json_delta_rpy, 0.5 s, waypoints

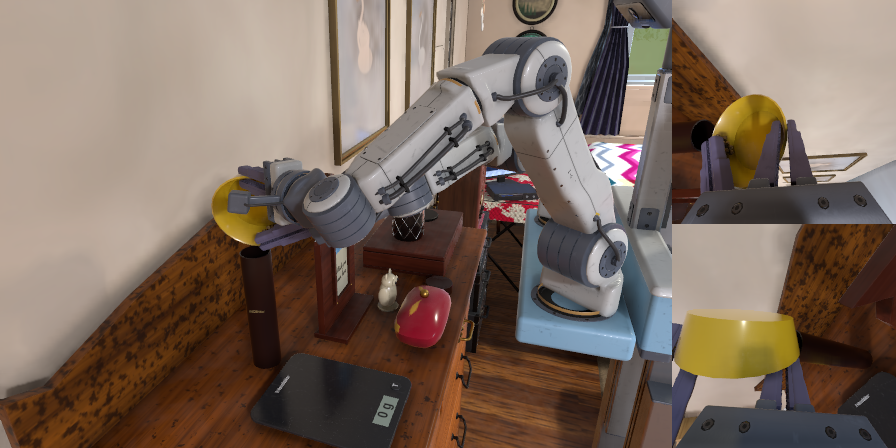R 766 378 243, 91 12 -40, -34 -34 -88, 4. L 780 390 352, 84 -54 -6, 3 -6 100, 10. Camera 388 981 554, 36 -85 -38, -93 -37 -4

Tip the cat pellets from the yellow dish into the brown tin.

{"right": {"position": {"x": -0.8, "y": 1.1, "z": 2.6}, "rotation": {"roll": 0.3, "pitch": -0.2, "yaw": 0.0}, "grip": 0.09}, "left": {"position": {"x": 4.7, "y": 0.4, "z": 0.2}, "rotation": {"roll": 0.0, "pitch": -0.4, "yaw": 0.0}, "grip": 0.00}}
